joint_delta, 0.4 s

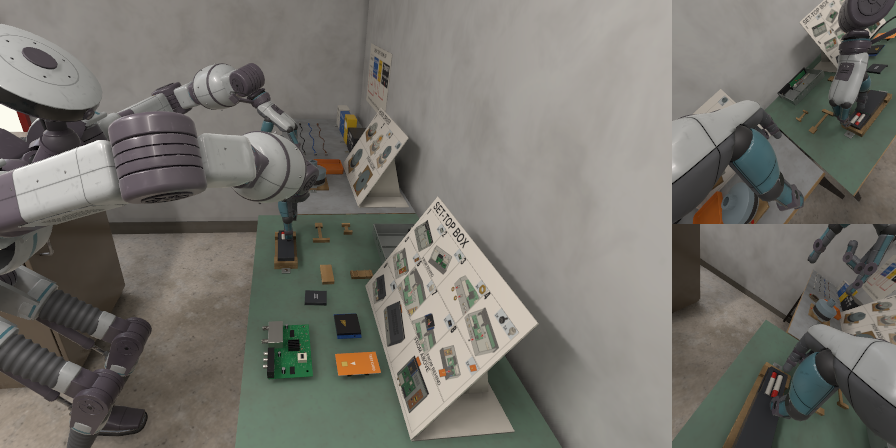R joints 152 17 -120 98 -41 36 137, 667 162 53, 0 -2 -100, -10 99 -2, 31, tips 21 22 153, 22 93 155, 9 54 90. L joints 148 84 -89 124 88 -73 27, 624 379 203, 0 0 -100, -97 26 0, 68, tips 21 2 153, 21 -118 154, 9 -54 92. Torso joints 270. Camera 765 -861 655, 4 87 -49, 100 -1 5

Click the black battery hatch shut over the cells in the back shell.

R515504511498510519503504t500498500i500503500m500500502 L500500500500500500500499i500500500m500500499
